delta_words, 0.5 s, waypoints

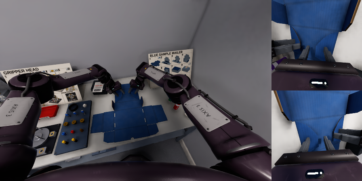R -28 597 504, -41 91 -6, -90 -41 -15, 49. L -129 596 484, 41 91 7, -90 42 -15, 49. Base. Head 0 49. Camera 627, 0 75 66, 100 0 0

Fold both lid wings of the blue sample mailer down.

R right 7 up 62 away 2 tipaway 1 tipright 7 open 1 L left 8 up 60 tipnear 1 tipleft 7 open 1 B500500500 E500500
